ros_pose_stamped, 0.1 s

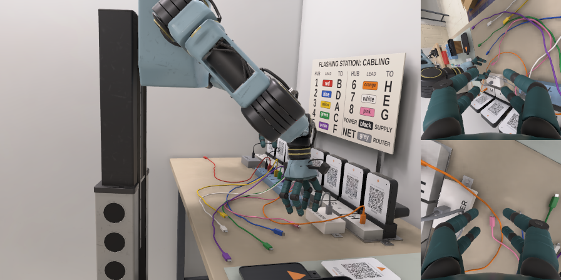R 394 -82 64, 10 -13 -99, -81 -59 0, 39, tips 19 -28 131, 19 27 131, -19 28 131, -19 -27 131. L 327 117 215, -1 -71 -71, -1 71 -71, 39, tips 18 28 131, 19 -28 131, -19 -27 131, -19 27 131. Base. Camera 148 -995 407, -1 98 -18, 100 2 3
right_pose: {position: {x: 0.3936, y: -0.0816, z: 0.0637}, orientation: {x: 0.888, y: -0.453, z: 0.075, w: 0.037}}
right_gripper: {position: 0.0390}
right_thumb: {thumb_x: 0.0186, thumb_y: -0.0279, thumb_z: 0.1310}
right_index: {index_x: 0.0186, index_y: 0.0274, index_z: 0.1308}
right_middle: {middle_x: -0.0186, middle_y: 0.0276, middle_z: 0.1312}
right_ring: {ring_x: -0.0186, ring_y: -0.0272, ring_z: 0.1306}
left_pose: {position: {x: 0.3267, y: 0.1171, z: 0.2145}, orientation: {x: 0.002, y: -0.924, z: 0.382, w: 0.004}}
left_gripper: {position: 0.0394}
left_thumb: {thumb_x: 0.0181, thumb_y: 0.0278, thumb_z: 0.1309}
left_index: {index_x: 0.0186, index_y: -0.0279, index_z: 0.1311}
left_middle: {middle_x: -0.0186, middle_y: -0.0273, middle_z: 0.1311}
left_ring: {ring_x: -0.0186, ring_y: 0.0269, ring_z: 0.1314}
base: {forward: 0.0000, left: 0.0000, turn_left: 0.000}

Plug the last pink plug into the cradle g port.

right_pose: {position: {x: 0.3945, y: -0.0824, z: 0.0612}, orientation: {x: 0.887, y: -0.453, z: 0.079, w: 0.039}}
right_gripper: {position: 0.0326}
right_thumb: {thumb_x: 0.0185, thumb_y: -0.0218, thumb_z: 0.1310}
right_index: {index_x: 0.0186, index_y: 0.0224, index_z: 0.1308}
right_middle: {middle_x: -0.0186, middle_y: 0.0216, middle_z: 0.1312}
right_ring: {ring_x: -0.0186, ring_y: -0.0222, ring_z: 0.1306}
left_pose: {position: {x: 0.3270, y: 0.1171, z: 0.2147}, orientation: {x: 0.002, y: -0.924, z: 0.382, w: 0.003}}
left_gripper: {position: 0.0392}
left_index: {index_x: 0.0186, index_y: -0.0276, index_z: 0.1311}
left_middle: {middle_x: -0.0186, middle_y: -0.0275, middle_z: 0.1311}
left_ring: {ring_x: -0.0186, ring_y: 0.0271, ring_z: 0.1312}
base: {forward: 0.0001, left: -0.0002, turn_left: 0.000}
